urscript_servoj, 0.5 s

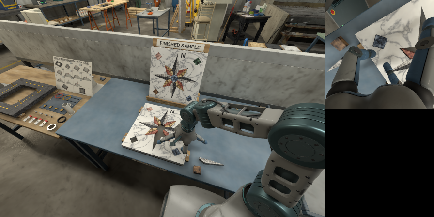R joints 44 -103 12 116 -1 50 41, 352 186 73, 1 4 -100, 95 32 2, 36, tips 0 -27 157, 124 0 138, 0 28 157, -124 0 139. Torso joints 561. Base. Camera 16 187 693, 65 21 -73, 30 -95 0
servoj([0.7669, -1.8060, 0.2069, 2.0256, -0.0153, 0.8707, 0.7235])
rq_move(198)
set_thumb([0.000, -0.027, 0.157])
set_index([0.124, 0.000, 0.138])
set_middle([0.000, 0.028, 0.157])
set_ring([-0.124, 0.000, 0.139])
set_torso([0.561])
set_base([0.000, 0.000, 0.0000])

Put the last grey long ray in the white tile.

servoj([1.0172, -1.8213, -0.0133, 2.3230, -0.0441, 0.7970, 0.6740])
rq_move(197)
set_middle([0.000, 0.028, 0.158])
set_ring([-0.123, 0.000, 0.139])
set_base([0.000, 0.000, -0.0003])
